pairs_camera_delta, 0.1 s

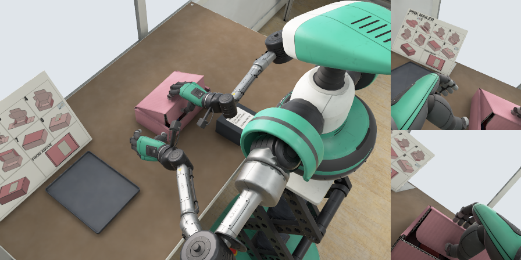R -64 -97 1367, -47 24 85, -66 -73 -16, 48, tips 15 15 124, 21 78 126, 4 79 126, -13 78 121, -28 80 109. L -144 15 1251, 0 -31 95, 100 4 1, 63, tips 15 -8 125, 21 -85 126, 4 -86 125, -12 -86 121, -28 -88 109. Base. Camera 1164, 3 -59 -80

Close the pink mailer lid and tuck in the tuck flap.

R: position x=+0 y=+1 z=+1 rotation rx=-0.1 ry=+0.1 rz=-0.1 grip=-4 thumb thumb_x=+0 thumb_y=+2 thumb_z=+0 index index_x=+0 index_y=-2 index_z=-1 middle middle_x=-1 middle_y=-2 middle_z=-1 | L: position x=+0 y=+0 z=+0 grip=+1 thumb thumb_x=+0 thumb_y=+0 thumb_z=+0 index index_x=+0 index_y=+0 index_z=+0 middle middle_x=+0 middle_y=+0 middle_z=+0 ring ring_x=-1 ring_y=+0 ring_z=+1 | base forward=+0 left=+0 turn_left=+0.0
